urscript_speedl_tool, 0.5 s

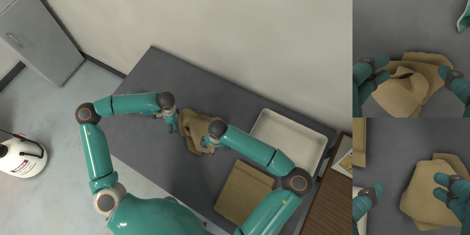R 73 1018 278, 0 100 0, -96 0 28, 67, tips 0 -46 146, 12 38 147, -12 38 147. L -120 1009 400, -1 100 0, -14 0 99, 66, tips 0 46 146, 12 -37 147, -12 -37 147. Base. Camera 1170, -9 92 39, 99 10 0

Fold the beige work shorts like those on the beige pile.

speedl(in_tool([-0.016, 0.019, 0.063, 0.01, 0.01, 0.10]), a=5) # right
rq_move(153) # right
set_thumb([0.000, 0.020, -0.002]) # right
set_index([0.000, -0.011, -0.002]) # right
set_middle([0.000, -0.011, -0.002]) # right
speedl(in_tool([-0.031, -0.006, 0.072, 0.01, -0.01, 0.05]), a=5) # left
rq_move(159) # left
set_thumb([0.000, -0.011, 0.000]) # left
set_index([0.000, 0.007, 0.000]) # left
set_middle([0.000, 0.007, 0.000]) # left
set_base([0.000, 0.000, 0.000])
